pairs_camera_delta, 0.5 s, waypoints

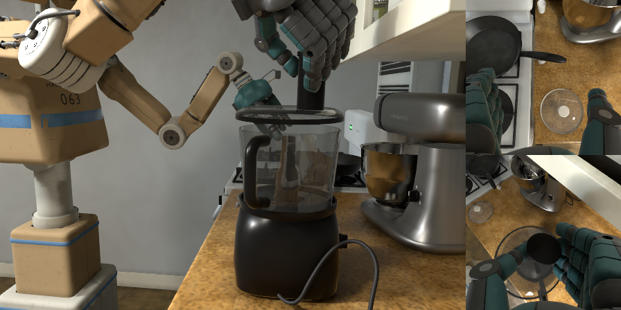R 122 -152 595, 48 71 52, 62 14 -77, 41, tips 0 -35 180, 43 31 184, 14 31 184, -14 31 184, -43 31 183. L 143 -81 1196, 57 82 7, -14 17 -97, 156, tips 0 97 180, 43 -93 183, 14 -93 183, -14 -93 183, -43 -93 183. Camera 346, 0 -98 -18

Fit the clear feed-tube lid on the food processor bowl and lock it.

R: position x=+3 y=+15 z=+7 rotation rx=-1.5 ry=-0.1 rz=+0.1 grip=-15 thumb thumb_x=+0 thumb_y=+25 thumb_z=-9 index index_x=+0 index_y=-12 index_z=-3 middle middle_x=+0 middle_y=-12 middle_z=-3 ring ring_x=+0 ring_y=-12 ring_z=-3 little little_x=+0 little_y=-12 little_z=-3 | L: position x=+1 y=+1 z=+1 rotation rx=-0.1 ry=+0.0 rz=+0.0
